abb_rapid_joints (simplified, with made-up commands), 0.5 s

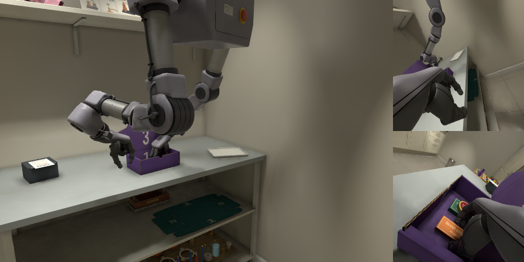R joints 20 8 49 48 -68 -96, 454 -246 20, 0 0 -100, 25 97 0, 40, tips 15 19 124, 23 75 125, 5 74 125, -12 43 56, -28 40 51. L joints -21 5 118 51 -90 -80, 258 148 159, 1 -17 -99, -7 98 -17, 14, tips 15 -26 124, 22 -67 125, 5 -44 74, -11 -40 66, -27 -38 60. Torso joints 678. Base. Camera -467 721 461, 57 -80 -21, -81 -58 0
T_ROB_R: MoveAbsJ [20.2,8.2,48.5,48.1,-68.2,-96.3], v10, fine, tool0;
T_ROB_R: g_MoveTo 40.1;
T_ROB_R: Set_thumb [15.1,19.0,124.4];
T_ROB_R: Set_index [23.0,74.5,125.4];
T_ROB_R: Set_middle [5.0,73.8,125.1];
T_ROB_R: Set_ring [-11.8,42.8,55.7];
T_ROB_R: Set_little [-27.7,40.1,50.9];
T_ROB_L: MoveAbsJ [-21.0,4.8,118.2,51.0,-90.2,-80.5], v10, fine, tool0;
T_ROB_L: g_MoveTo 14.3;
T_ROB_L: Set_thumb [15.0,-26.2,124.0];
T_ROB_L: Set_index [22.3,-67.2,125.5];
T_ROB_L: Set_middle [5.0,-43.8,73.7];
T_ROB_L: Set_ring [-11.3,-40.1,66.3];
T_ROB_L: Set_little [-27.1,-37.7,59.5];
Set_torso [678.2];
Set_base [0.0,0.0,0.0];

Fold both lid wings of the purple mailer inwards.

T_ROB_R: MoveAbsJ [14.9,9.0,64.0,46.6,-75.0,-88.1], v150, fine, tool0;
T_ROB_R: g_MoveTo 41.0;
T_ROB_R: Set_thumb [15.2,19.0,124.4];
T_ROB_R: Set_index [22.6,74.2,125.3];
T_ROB_R: Set_middle [5.0,74.9,125.1];
T_ROB_R: Set_ring [-11.7,41.7,60.9];
T_ROB_R: Set_little [-27.2,38.4,55.6];
T_ROB_L: g_MoveTo 14.4;
T_ROB_L: Set_thumb [15.1,-26.6,123.9];
T_ROB_L: Set_index [22.0,-66.5,125.6];
T_ROB_L: Set_middle [5.0,-43.7,73.5];
T_ROB_L: Set_ring [-11.4,-40.1,66.0];
T_ROB_L: Set_little [-27.4,-37.8,59.1];
